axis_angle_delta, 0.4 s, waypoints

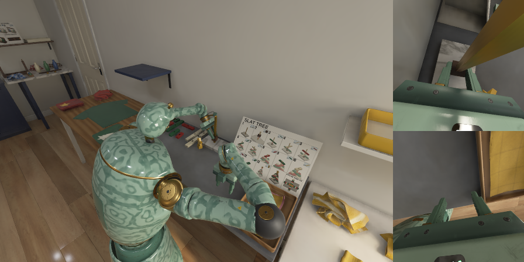R 393 -247 102, 0 0 -100, 21 -98 0, 59. L 661 124 78, 13 -60 -79, -98 -22 1, 32. Base. Camera -44 -625 789, 50 67 -55, 80 -60 -1

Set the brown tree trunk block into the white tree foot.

right position: 0.0 0.0 0.0
left position: -0.1 0.0 -1.1; gripper: 2.8
